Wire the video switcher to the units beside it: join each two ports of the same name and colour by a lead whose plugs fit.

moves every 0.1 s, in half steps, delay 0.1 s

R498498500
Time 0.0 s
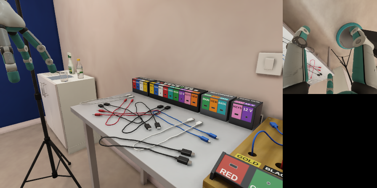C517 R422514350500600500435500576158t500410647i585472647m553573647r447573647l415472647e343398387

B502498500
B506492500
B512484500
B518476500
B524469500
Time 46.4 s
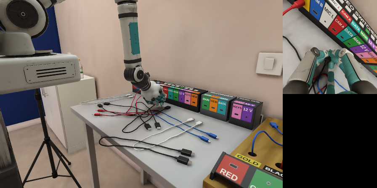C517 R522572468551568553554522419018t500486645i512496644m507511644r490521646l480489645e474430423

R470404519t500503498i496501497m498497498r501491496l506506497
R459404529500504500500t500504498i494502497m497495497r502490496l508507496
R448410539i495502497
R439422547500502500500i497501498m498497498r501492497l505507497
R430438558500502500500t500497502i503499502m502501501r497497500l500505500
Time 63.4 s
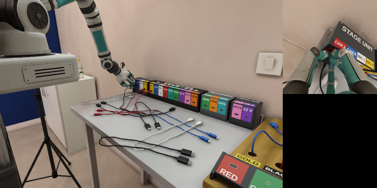C517 R482571541556568547542526413013t500486644i508496642m502507641r490520645l480489645e435443458

R521502508502502501500
R517506510m502502502l503504499
R514504511t500507496i500503499m495492494r506486493l514507493
R513500513t500515491i490505492m489482485r513477486l524511485
R516496512t500518489i486506488m486479481r516473481l529513480
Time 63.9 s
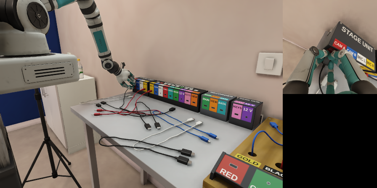C517 R483572542556568547541527413014t500488642i503500638m504511643r490519644l481489645e435443458

R515494509i488504490m487479482r514475483l527514482
R516496508t500513492i490503493m488480483r510478486l522515485
R516500508t500511493i493501496r508479487l520515486
Rt500507495i498498501m488483484l520516486
Rt500505497i500496503m490485487r507482489l519516488
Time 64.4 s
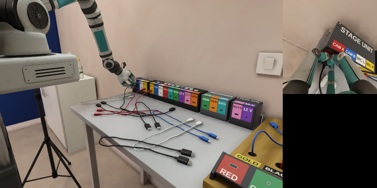C517 R484571542555569547541527413005t500495639i495505631m505508643r495516642l484487643e436443458

Rm491486488r506483490l517515489
Rt500504498i501496504
Ri502496505m492487490r505485491l516515490
Rt500502499i504495506m493489492r504486493l514514492
R509500505t500500499i507494507m495492494r502489495l511513493
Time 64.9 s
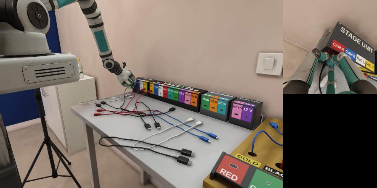C517 R484571542555569547541527413006t500494640i495505631m505508643r494516643l483487644e436443458

R505500503t500499501i509494508m496493495r501490496l509512494
Rt500498501i510494509m497495496r500492496l508511495
R506498501t500498501i510494509m498496497r499492497l507511496
Rt500498501i511494509r499493497l506510496
Rm498497498r499493498l506510497
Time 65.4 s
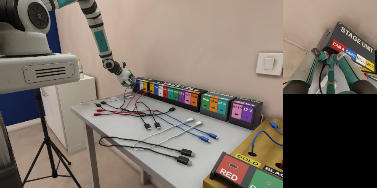C517 R484572542556569547541527413008t500492641i496503633m506508643r494517643l483487644e436443458

Rt500498501i512494509r498494498l505510497
Rt500497501i513494509m499498498r499496498l505506497
R503498502t500488504i522491512m505506502r495502501l498503500
R502496501t500480505i531489514m512517504r489510503l488500502
R501492498t500476505i535488513m515521504r486514503l483498502
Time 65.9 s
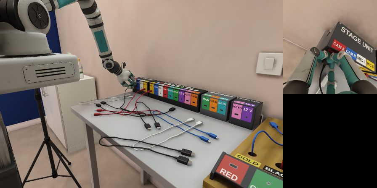C517 R483572541555569547541527413020t500485643i503500637m510514644r491520644l480487645e435443458

R501486498t500478504i533488510m513518502r486512502l483498502
R504476500t500478503i539487509m507510501r492506501l489502501
R504464500t500490502i534488509m500499500r500497500l501505500
R507448497i539486508m500499500r501498500l501503500
R511444481t500504500i537487507r501499500
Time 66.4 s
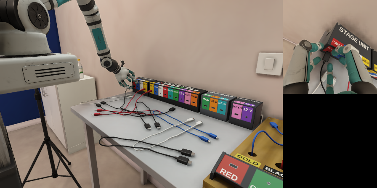C517 R482566539556568548541527413057t500460647i525492642m520528647r480528646l467489647e434438455

R527450451i535488505
R540466419t500503499i499500500
R549480403498496499500i484505499
R554492399t500501500i481507499
R555498400498496499500
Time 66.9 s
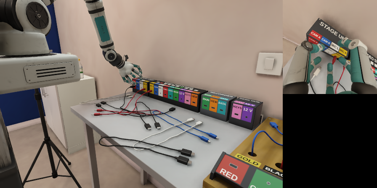C517 R493558520555568548543526414055t500464646i540487647m521529647r480529646l467489647e441426445

R555500400498496499500i494502499
R555500398498496499500
R557498399498496499500
R556498400498494499500
R556500400
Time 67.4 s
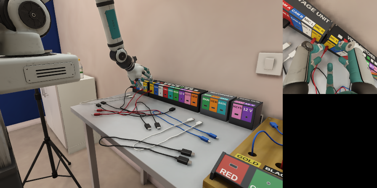C517 R507558494553568550547525415055t500464647i534489646m521529647r479529646l467489647e453420433

R556500400501496498500
R556498400499496497500
R557498399498496499500
R553504404498496499500
R548516412498496499500
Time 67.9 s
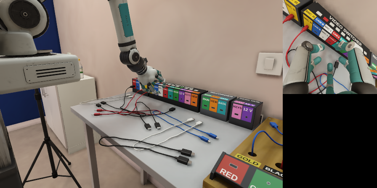C517 R522559468552568551551524417055t500464647i534489646m521529647r479529646l467489647e466419418

R539526428498496499500
R528526449
R516520470
R506510487500500500500
R500502496
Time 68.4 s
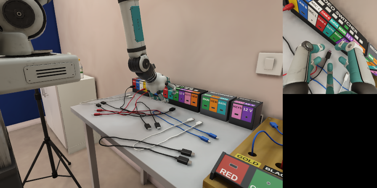C517 R529565457551568552552523418055t500464647i534489646m521529647r479529646l467489647e475423412

hold
hold
hold
R513502501500496500500
R529510506500494500500
R541524506500492500500
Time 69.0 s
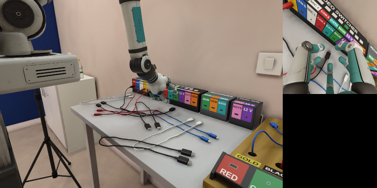C517 R532566458550568553554523419055t500464647i534489646m521529647r479529646l467489647e476425412

R543536507499492497500
R528546503
R511548502500498500500
R501540498
R499526497
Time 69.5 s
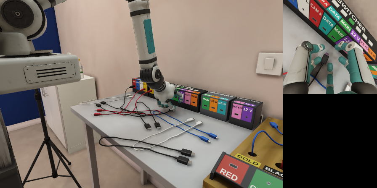C517 R538577459548568555557523421055t500464647i534489646m521529647r479529646l467489647e485436413

R499514497
Rt500502500i499501500m499499500r500499500l502500500
R498502496t500506500i495502500m497496500r502496500l505502500
R496504495t500509500i492503500m495493500r504493500l508503500
R494504494t500510500i490503500m493491500r505491500l510504500
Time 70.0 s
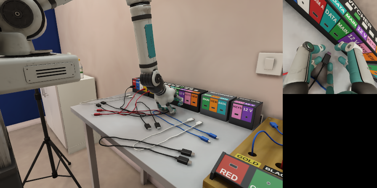C517 R538580458548568555557522421046t500469647i530490647m519526647r482526646l471490647e486438414

R494504494t500511500i489503500m493490500r506491500l510504500
R496504495t500511500i489504500m493490500r498501500l499500500
R498502496t500506500i495502500m497495500
Rt500504499i495502499m497496499
Ri497501498m498497498r501495499l505504499
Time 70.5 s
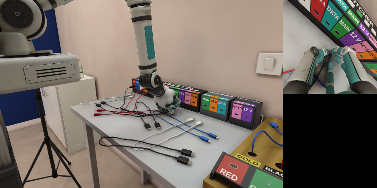C517 R537581458548568555557522421027t500482647i519494647m511515647r485523646l475490646e486438414

Rt500505497i493502496m495494496r504491498l510506497
Rt500506497i491503495m494492495r506488496l513506495
R498500499t500505497
hold
hold
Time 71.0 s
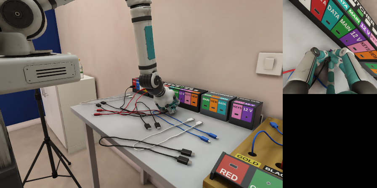C517 R537581458548568555557522421013t500488643i511496643m505508643r491520645l483489645e486439414

R498498499t500497502i504499502m503503502r496497500l499506500
hold
hold
Rt500502499i497501498m499498498r501491497l505506497
Rt500504498i495502497m497495497r503490496l507507496
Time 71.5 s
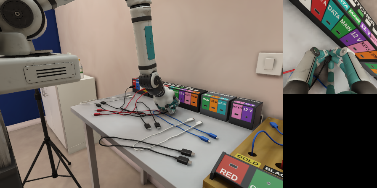C517 R537581458548568555557522421018t500486645i514496644m507511644r489522646l481490646e486439414

Rm497496497
R498490499
R498474499t500501499
R500454500500502500500t500496502i504499502m504503503r496496500l499505500
R497434501500504500500
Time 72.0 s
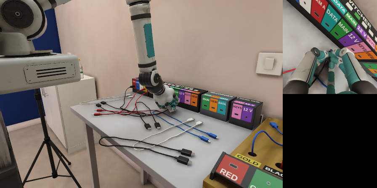C517 R537576458549568554557522421014t500488644i512496643m505509642r492521645l483489645e484434413

R485430517500508500500t500498501i501500501m502501501r497494499l501505499
R468440541500510500500t500503498i495501498m497496497r502490496l506507496
R452460567500510500500l507507496
R444482581500512500500t500503498r502490496
R448504578500512500500m499498499
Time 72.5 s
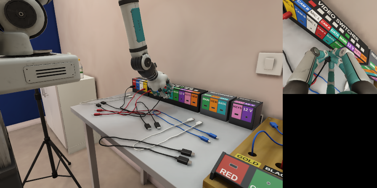C517 R528564471553568550550522416014t500488644i511496643m505508642r492520645l483489645e470424421

R462524566501508498500t500497502i504499502m503503502r496496500l499505500
R482534545500506500500
R499534525r496496499l499505500
R505524508t500502499i498501498m499498499r500492497l504506497
R503512499t500504497i495502496m497495497r502490495l507507495
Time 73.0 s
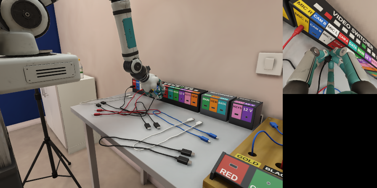C517 R524571482556569547545522414018t500485645i514495644m507511644r489521646l481489646e468431431

Ri495502497l507507496
Rm498497498
Rt500501500
Rt500496502i504499502m503503502r497496500l499505500
hold
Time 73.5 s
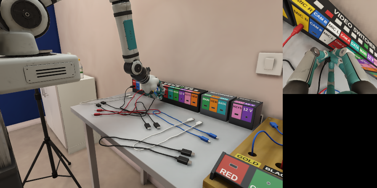C517 R524572482556569547546522414014t500487644i511496643m505509642r491521645l483489645e468431432

R502496497t500499501i502500501m502501501r498494499l501506499
Rt500504498i495502498m498496498r501490496l507507496
Rt500504498r502490496l507507496
R499498497i496501498
hold
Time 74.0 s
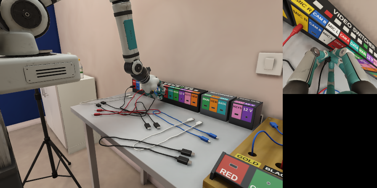C517 R524572482556569547546522414013t500488643i511496643m505508643r492521645l483489645e468431431

Rt500497502i504499502m503503502r496496500l499505500
hold
R501498498t500498501i501500501m502501501r498494499l501506499
R507496504500498500500t500503498i495502497m498496497r502490496l507507496
R513494510498498499500m497496497
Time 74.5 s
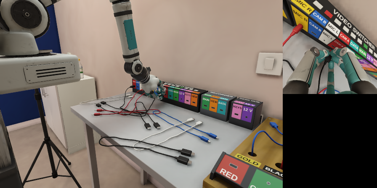C517 R524572482555569547546522414018t500486645i514496644m508510644r490521646l481490646e468431431

R514494508498498499500
R509498505l505507497
R505498503t500498501i502500501m502501501r498494499l501506499
R503496502t500497502i504499502m503503502r496496500l498505500
R505496503
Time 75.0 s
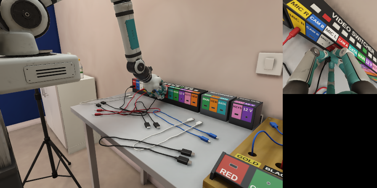C517 R527571484555569547547521414016t500487644i512496643m506510643r491521646l482489645e469431431

R506500501t500501499i498501499m499498499r500492497l504506497
Rt500504498i495502497m497496497r503490495l508507496
hold
R503498499t500502499i497501498
hold
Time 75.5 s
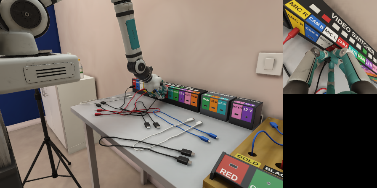C517 R527571485555569547547521414013t500489643i511497642m505509642r492521645l482490645e469432432

Rt500496502i504499502m504503503r496496500l500504500
hold
Rm503502502
Rt500503499i496501498m498496498r502490497l507507496
Rt500510494i487504492m492489491r508483491l516509490
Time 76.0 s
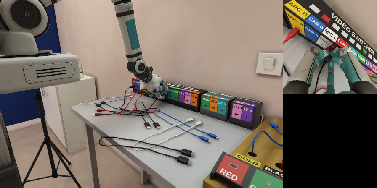C517 R528571485555569547547521414019t500486645i514496644m508511644r489521646l480490646e469432432

Rt500515490i479506486m487483485r513476485l524512484
R504498500t500512492i483506488m490486488r510478486l521512486
Rt500504497i491503495m496493496r504485492l511511493
R507500504t500508495i487504491m494490493r507481488l515513489
R509500505i486505490r507480488l516514489
